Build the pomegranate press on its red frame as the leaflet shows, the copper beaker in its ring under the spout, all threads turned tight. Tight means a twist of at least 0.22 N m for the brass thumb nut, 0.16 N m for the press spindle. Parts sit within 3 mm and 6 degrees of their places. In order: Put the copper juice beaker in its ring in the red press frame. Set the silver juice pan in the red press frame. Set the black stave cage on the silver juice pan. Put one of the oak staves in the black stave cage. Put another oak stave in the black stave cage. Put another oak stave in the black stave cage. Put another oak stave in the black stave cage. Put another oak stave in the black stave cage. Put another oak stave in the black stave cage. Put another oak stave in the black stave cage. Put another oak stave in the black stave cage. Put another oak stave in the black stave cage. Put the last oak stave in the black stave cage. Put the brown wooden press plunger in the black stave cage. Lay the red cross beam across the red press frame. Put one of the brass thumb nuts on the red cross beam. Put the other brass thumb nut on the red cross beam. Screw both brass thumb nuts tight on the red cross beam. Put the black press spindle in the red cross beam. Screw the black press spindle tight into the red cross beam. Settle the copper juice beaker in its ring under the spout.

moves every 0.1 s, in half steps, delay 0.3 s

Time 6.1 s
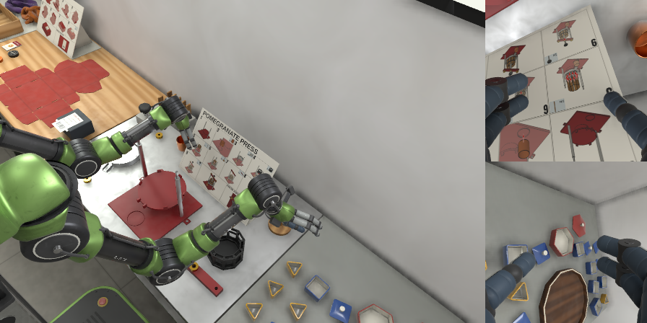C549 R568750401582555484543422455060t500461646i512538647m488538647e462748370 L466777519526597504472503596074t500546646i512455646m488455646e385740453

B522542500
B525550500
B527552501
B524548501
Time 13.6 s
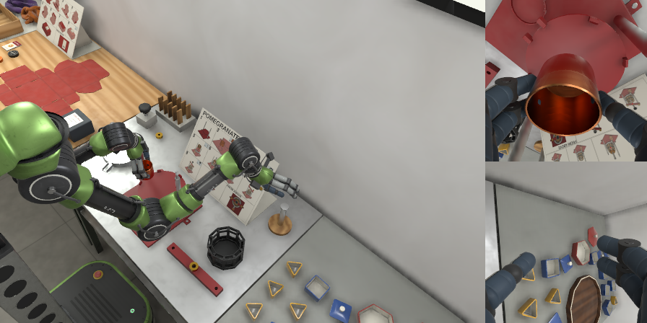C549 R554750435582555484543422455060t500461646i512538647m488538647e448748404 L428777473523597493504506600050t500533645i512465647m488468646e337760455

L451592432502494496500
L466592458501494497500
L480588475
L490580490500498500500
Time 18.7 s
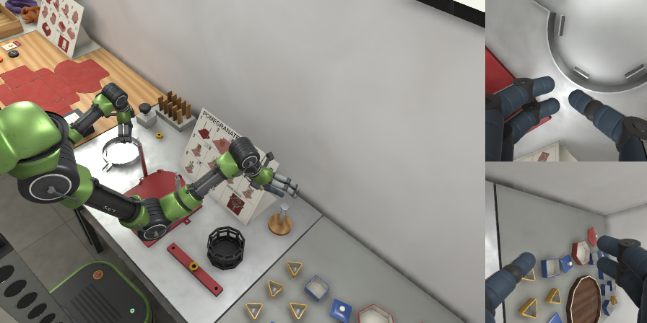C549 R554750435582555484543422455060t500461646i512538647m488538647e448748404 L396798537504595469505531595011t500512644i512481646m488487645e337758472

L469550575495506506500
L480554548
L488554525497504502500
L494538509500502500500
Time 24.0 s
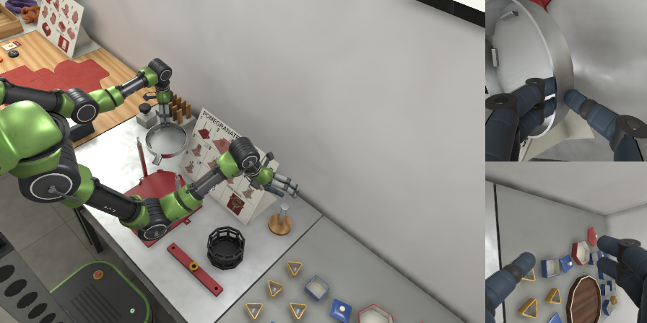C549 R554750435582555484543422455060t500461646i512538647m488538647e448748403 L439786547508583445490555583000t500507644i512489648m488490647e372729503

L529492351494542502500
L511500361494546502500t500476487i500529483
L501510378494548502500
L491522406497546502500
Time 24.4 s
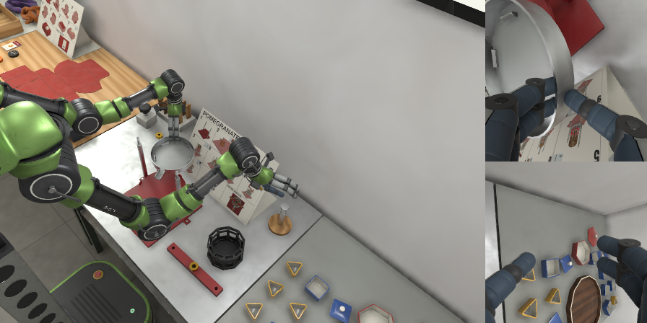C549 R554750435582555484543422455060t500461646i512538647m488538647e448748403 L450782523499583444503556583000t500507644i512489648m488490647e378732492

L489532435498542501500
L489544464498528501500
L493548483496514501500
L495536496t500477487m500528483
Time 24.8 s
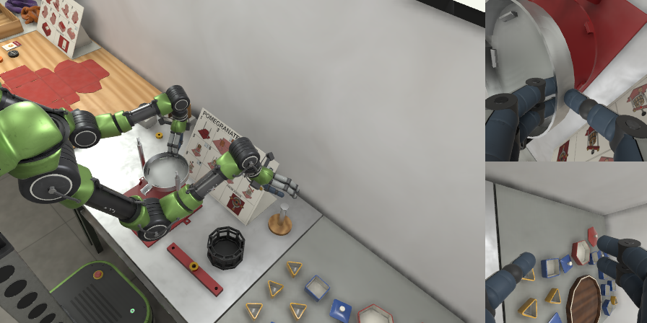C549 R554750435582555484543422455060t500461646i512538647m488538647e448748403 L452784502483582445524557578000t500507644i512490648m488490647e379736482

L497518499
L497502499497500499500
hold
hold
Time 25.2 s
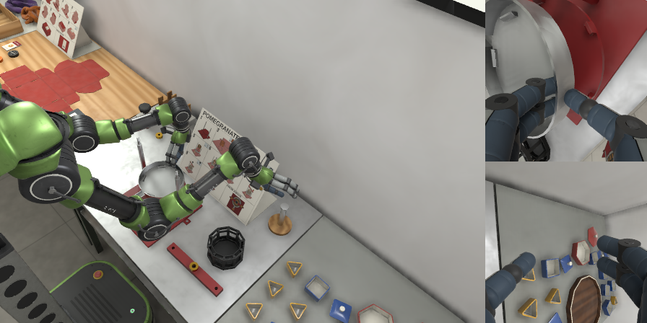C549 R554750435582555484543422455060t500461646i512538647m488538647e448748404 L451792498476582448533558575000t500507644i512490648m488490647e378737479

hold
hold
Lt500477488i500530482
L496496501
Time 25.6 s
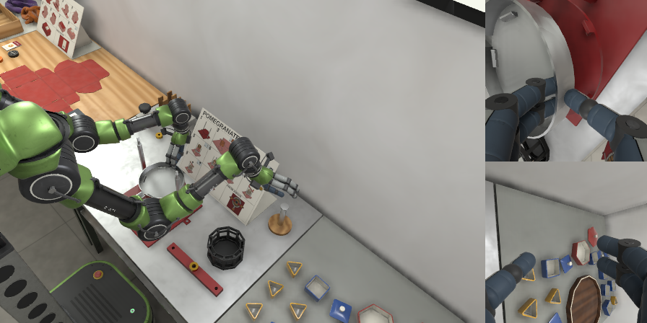C549 R554750435582555484543422455060t500461646i512538647m488538647e448748403 L451793497476582447533558575000t500507644i512490648m488490647e378737479

L494496502497500502500
hold
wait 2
L497508499493500500500
L494522499490500500500t500478489
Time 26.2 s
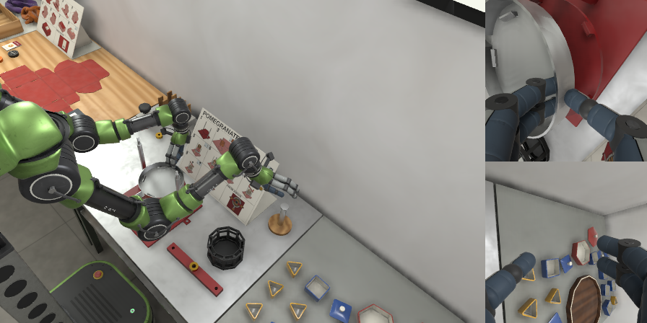C549 R554750435582555484543422455060t500461646i512538647m488538647e448748403 L450793498476581447533558574000t500507644i512490648m488490647e378737479

L494534499488500501500
L494536499
L497524499
hold
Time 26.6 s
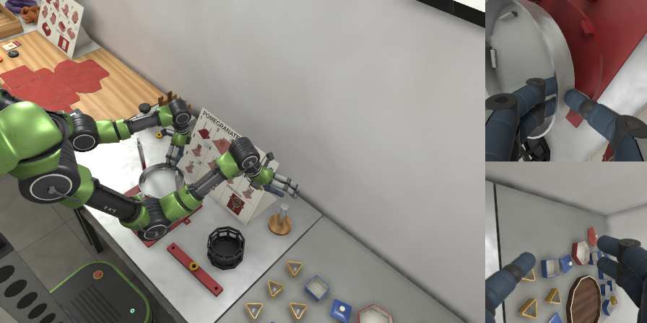C549 R554750435582555484543422455060t500461646i512538647m488538647e448748403 L450795498476580445533560573000t500507644i512490648m488490647e378737480

hold
Li500530481m500528482
L496496501
hold
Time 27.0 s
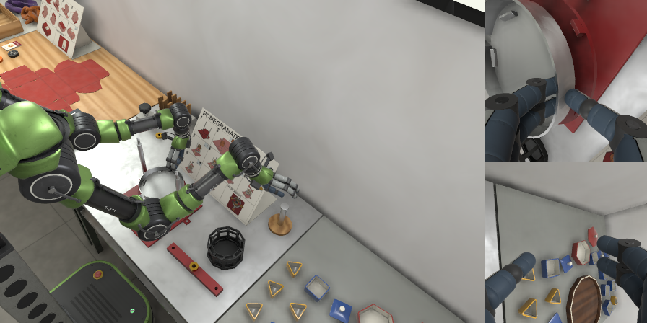C549 R554750435582555484543422455060t500461646i512538647m488538647e448748403 L450799497476579443533562571000t500507644i512490648m488490647e379736481

hold
L497500499500500500500
L497502499
L496512498
L496518498500500500500t500479490m500528482
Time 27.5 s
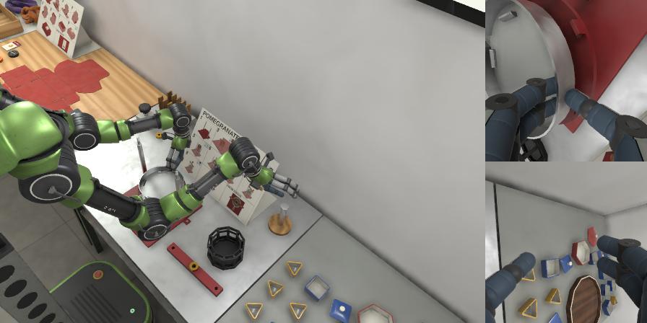C549 R554750435582555484543422455060t500461646i512538647m488538647e448748403 L450799498476579443533562572000t500507644i512490648m488490647e379736481

L497522499
L496520501
L496512501
L494510499
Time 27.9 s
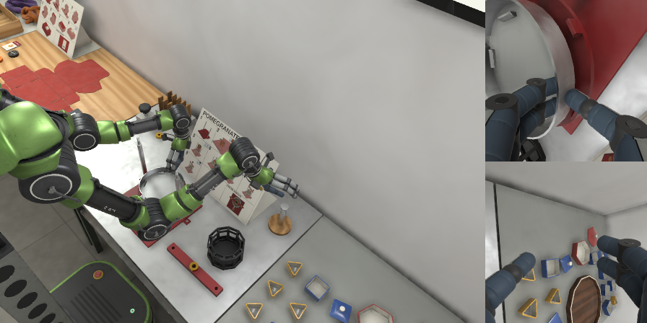C549 R554750435582555484543422455060t500461646i512538647m488538647e448748403 L450801497476580444533561572000t500507644i512490648m488491647e379736480

hold
hold
hold
L493494497
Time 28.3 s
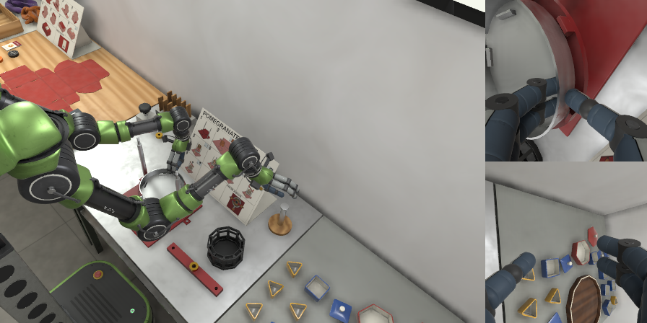C549 R554750435582555484543422455060t500461646i512538647m488538647e448748403 L451803498477580445534560573000t500507644i512491647m488491647e379736481

L493482497
L493472497
L494468499
hold
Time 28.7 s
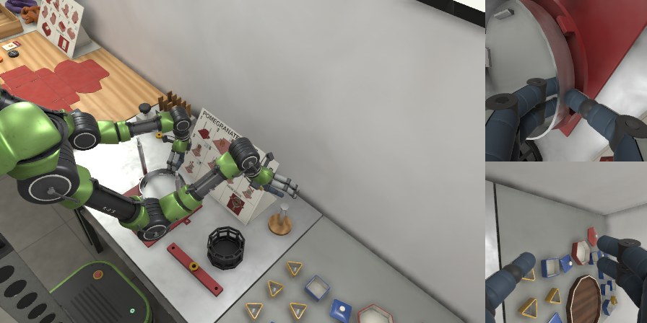C549 R554750435582555484543422455060t500461646i512538647m488538647e448748404 L451804498476580445534560573000t500507644i512491647m488491647e380736481

hold
L496492498
hold
Lt500479490i500530480m500529481
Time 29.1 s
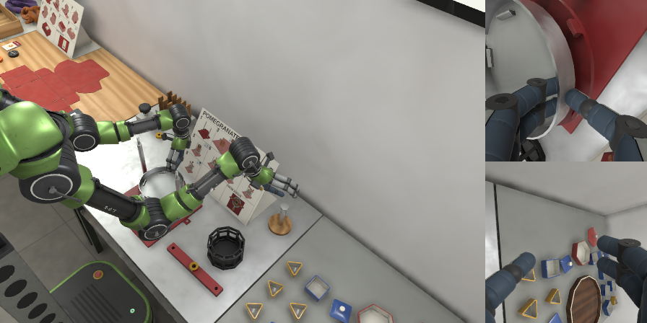C549 R554750435582555484543422455060t500461646i512538647m488538647e448748404 L450800498476580445533560573000t500507644i512491647m488491647e378737480

hold
L496498501498500501500
L497498499501500502500
L496500498503498501500
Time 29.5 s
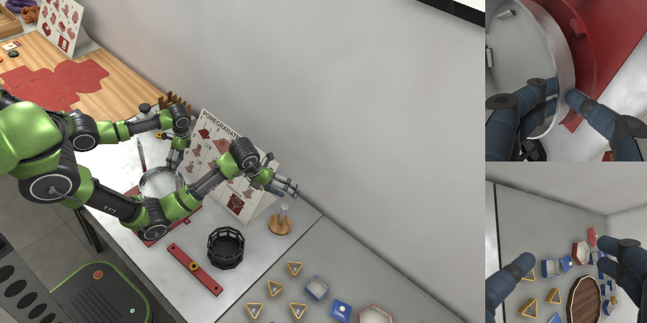C549 R554750435582555484543422455060t500461646i512538647m488538647e448748403 L450799497476580445533560573000t500507644i512491647m488491647e378737480

L496500498
L497506499
L497514499
L497520499
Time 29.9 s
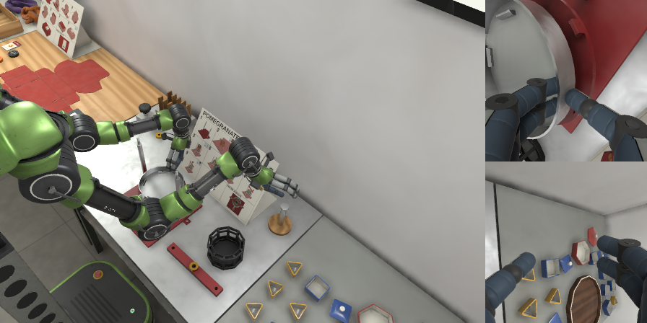C549 R554750435582555484543422455060t500461646i512538647m488538647e448748403 L450800497476581446533559574000t500507644i512491647m488491647e378737480

L496522501
L496516501
hold
hold
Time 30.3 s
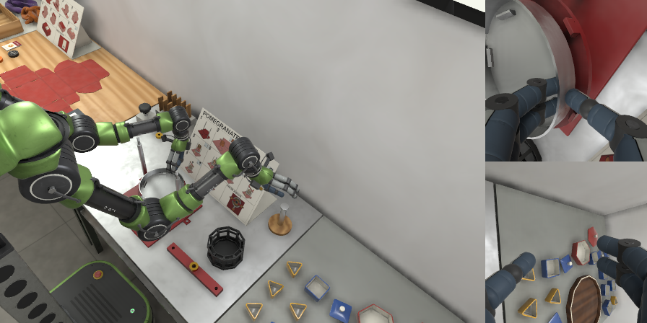C549 R554750435582555484543422455060t500461646i512538647m488538647e448748403 L450802497477581447533558574000t500507644i512491647m488491647e378737479

hold
hold
hold
L492496498
L492486498
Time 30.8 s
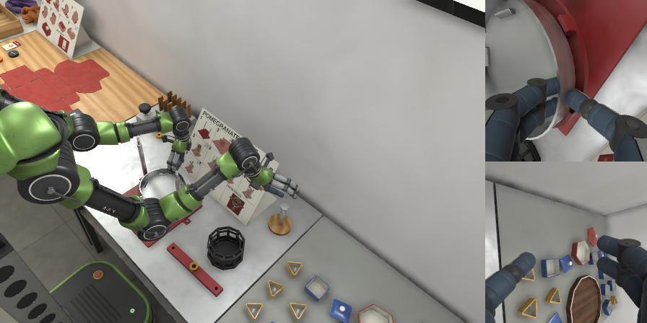C549 R554750435582555484543422455060t500461646i512538647m488538647e448748404 L451803498477581447534558574000t500507644i512491647m488491647e379736480

L492476498
L494472499498500501500
L497474499
L496482498
hold
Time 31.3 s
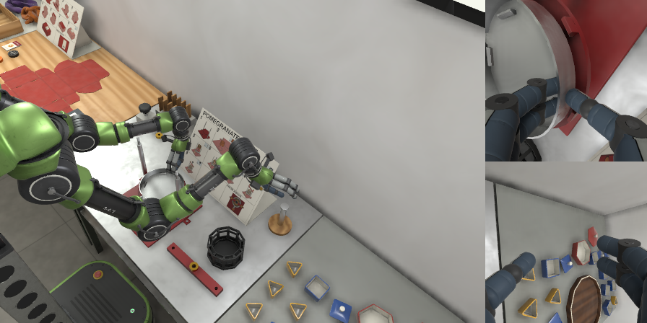C549 R554750435582555484543422455060t500461646i512538647m488538647e448748404 L450802497477581446533558574000t500508645i512491647m488491647e378737480

hold
hold
hold
L498498501498498501500
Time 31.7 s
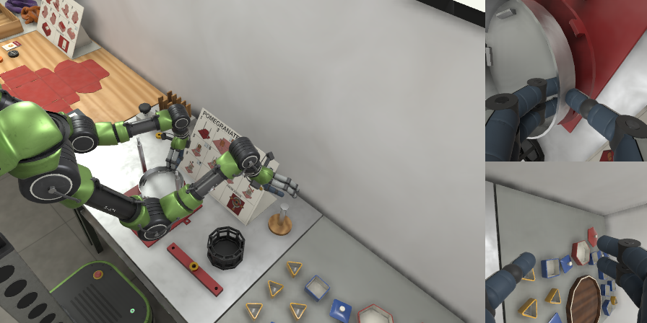C549 R554750435582555484543422455060t500461646i512538647m488538647e448748404 L450799497477581447533558574000t500508645i512491647m488491647e377738479

L498500501
L498500501501496502500
L498502501m500530480
L497510499
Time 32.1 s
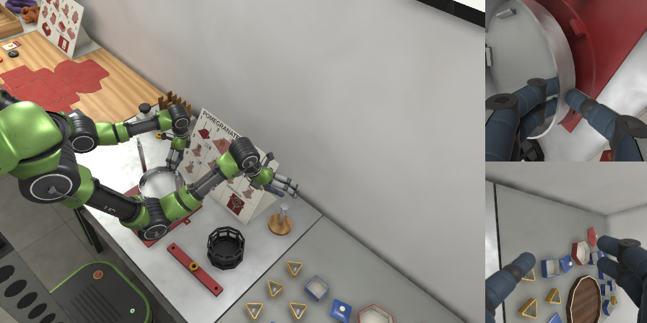C549 R554750435582555484543422455060t500461646i512538647m488538647e448748403 L450799497477581447533558575000t500508645i512491647m488491647e378738479

L497518499
L497522499
L497520499
hold
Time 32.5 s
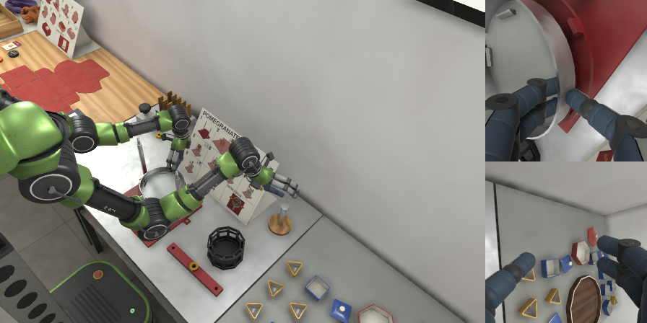C549 R554750435582555484543422455060t500461646i512538647m488538647e448748403 L450801498478582447531557576000t500508645i512491647m488491647e378738479

L494512499
hold
hold
hold
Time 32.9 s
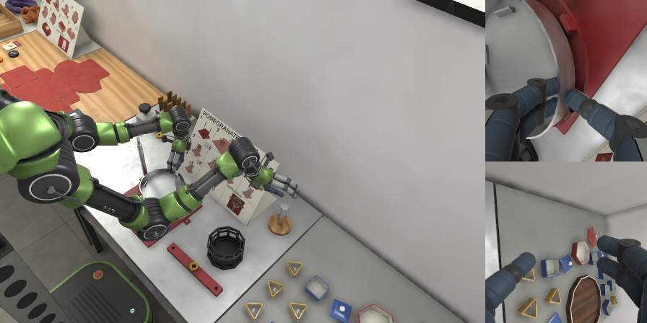C549 R554750435582555484543422455060t500461646i512538647m488538647e448748403 L451803498478582447532557576000t500507644i512491647m488490647e378737479

hold
L492496498
L492484498
L492476498
L494470499497500502500
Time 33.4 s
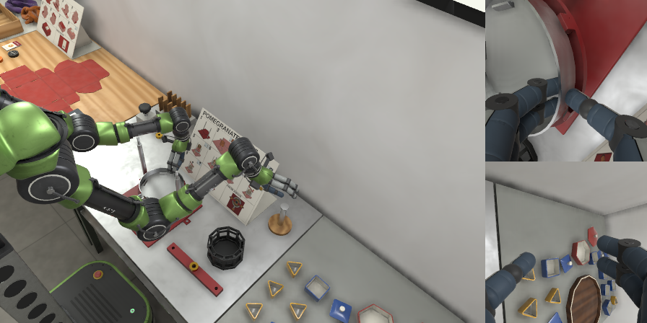C549 R554750435582555484543422455060t500461646i512538647m488538647e448748404 L451803498478582448532557576000t500507645i512492646m488490647e379737480

L497474499
hold
hold
Lm500531479
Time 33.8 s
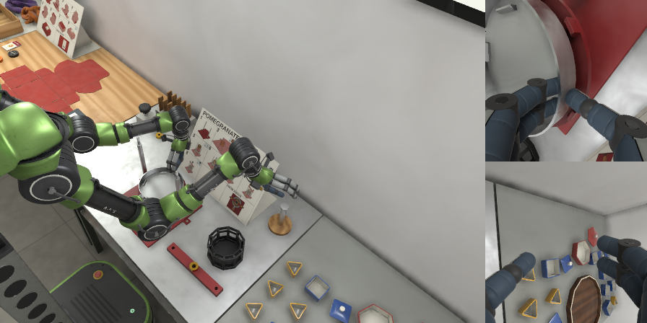C549 R554750435582555484543422455060t500461646i512538647m488538647e448748404 L451801498478582447531557576000t500508645i512492647m488490647e378738479

hold
hold
hold
L493498500499494498500
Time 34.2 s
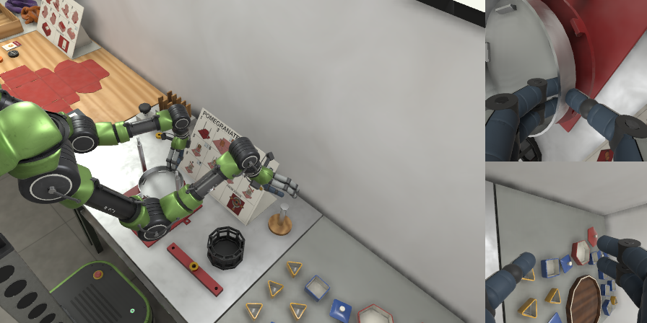C549 R554750435582555484543422455060t500461646i512538647m488538647e448748403 L450799497477582447532557576000t500508645i512492647m488490647e378738479

L489498498501490497500
L489500498501490497500
L492502498
L494510499
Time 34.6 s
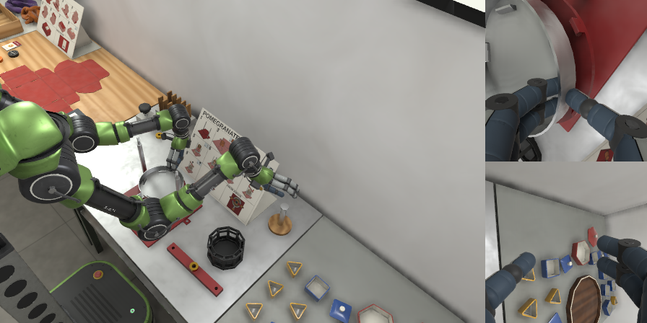C549 R554750435582555484543422455060t500461646i512538647m488538647e448748404 L451799498478582447531557576000t500508645i512492647m488490647e378738479

L497518499
L497522499
L494526499
hold
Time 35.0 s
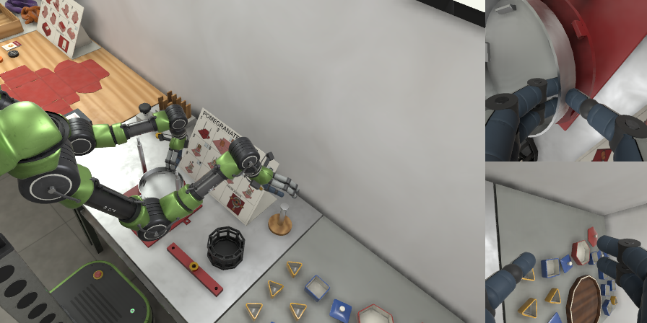C549 R554750435582555484543422455060t500461646i512538647m488538647e448748403 L450800497482583447529556578000t500508645i512492647m488490647e375740478

hold
L498498501497500502500
hold
hold
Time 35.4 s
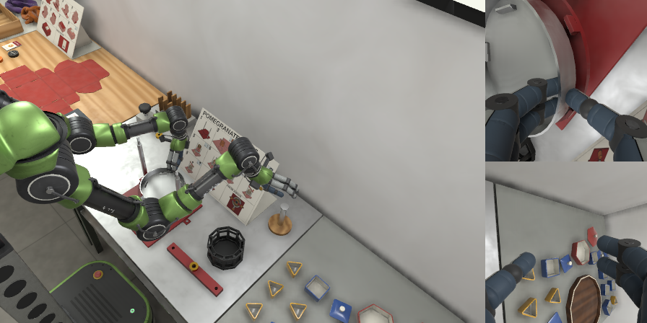C549 R554750435582555484543422455060t500461646i512538647m488538647e448748404 L451802498483584448530555578000t500508645i512492646m488490647e376739479

L498498501497500502500
hold
L501498502498500501500
hold
hold
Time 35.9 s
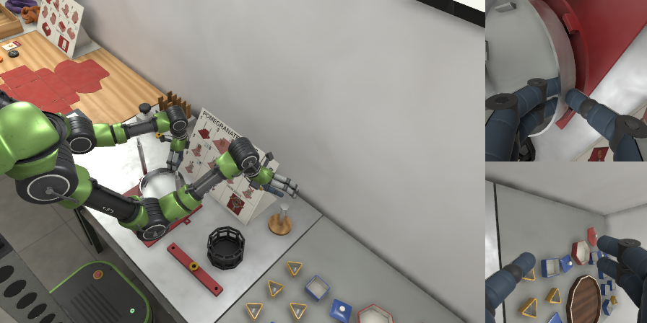C549 R554750435582555484543422455060t500461646i512538647m488538647e448748404 L451802498483584448530555578000t500507645i512492646m488490647e376739479

L500494500m500532478
L498488501
L494486502498496504500
L489486502499492506500
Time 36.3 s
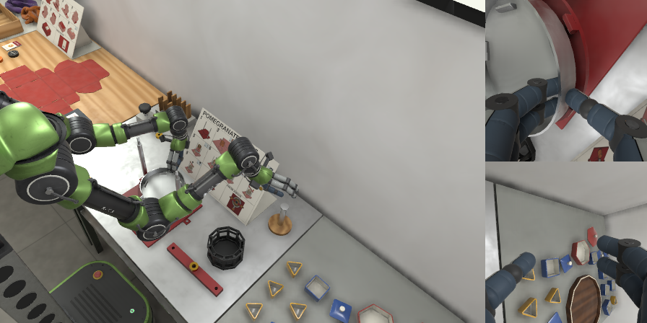C549 R554750435582555484543422455060t500461646i512538647m488538647e448748404 L451802498483584448530554578000t500507645i512492646m488490647e377739479

L484488501502492506500
L483490500502492506500
hold
hold
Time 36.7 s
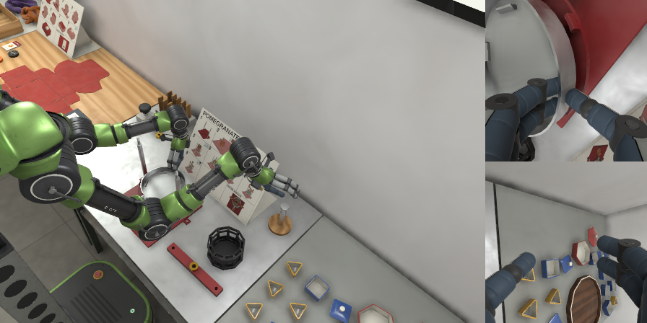C549 R555751435582555484543422455060t500461646i512538647m488538647e448748404 L451801498483584448528555579000t500508645i512492647m488490647e376739479

hold
hold
hold
hold
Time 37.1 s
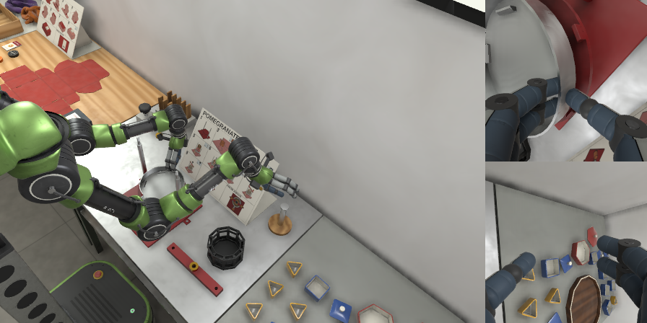C549 R554750435582555484543422455060t500461646i512538647m488538647e448748403 L449800498483584449524554581000t500508645i512492647m488491647e375740478

L494496499498502501500
L494494499497504502500
L494494499497506502500
L496494498
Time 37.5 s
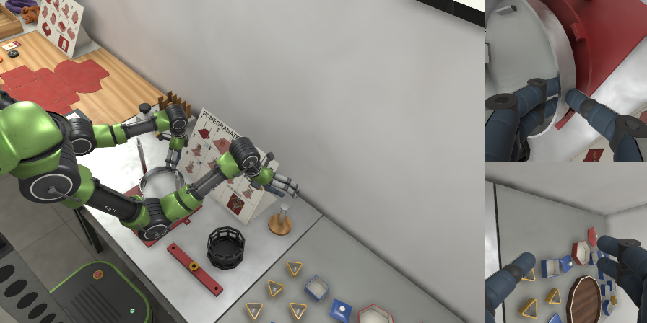C549 R554750435582555484543422455060t500461646i512538647m488538647e448748404 L449800498482584449524554581000t500508645i512492647m488491647e375740478

L496494498498504501500
hold
hold
hold
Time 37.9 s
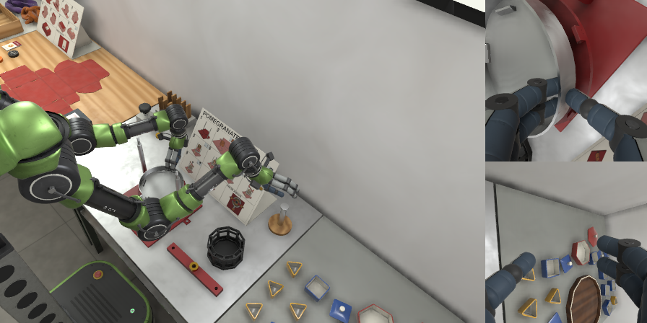C549 R554750435582555484543422455060t500461646i512538647m488538647e448748403 L449800498480584449526555580000t500508645i512492647m488491647e376740478

hold
L497498502500500500500
L497506502
L496514501
L497520499
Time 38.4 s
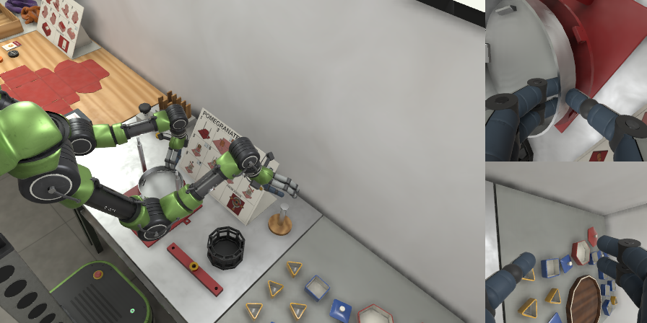C549 R554750435582555484543422455060t500461646i512538647m488538647e448748403 L449799498480584450526554580000t500508645i512492647m488491647e376740478

L497520499
hold
hold
L491510497
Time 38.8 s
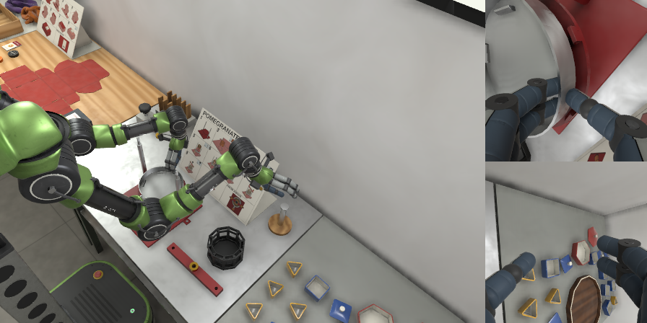C549 R554750435582555484543422455060t500461646i512538647m488538647e448748404 L449801499480585451527553580000t500508645i512492647m488491647e375740478

hold
hold
hold
R498492501e501492502 L491512497e497496499
